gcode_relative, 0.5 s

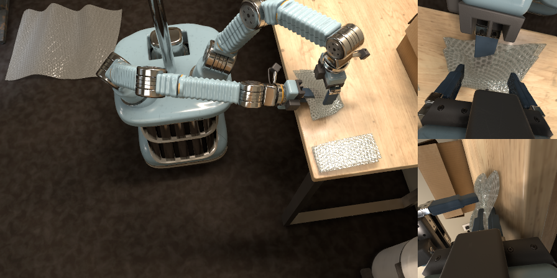R 391 467 879, 0 96 -28, 1 -28 -96, 9. L 378 486 899, 0 1 -100, -100 0 0, 88. Camera 950 89 1930, -40 2 -91, 14 99 -4

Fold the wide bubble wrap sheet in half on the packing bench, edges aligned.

T1 G91 G1 X-0.1 Y0.0 Z0.0 A0.0 B0.0 C0.0 S5.4
T2 G91 G1 X0.5 Y6.1 Z-9.4
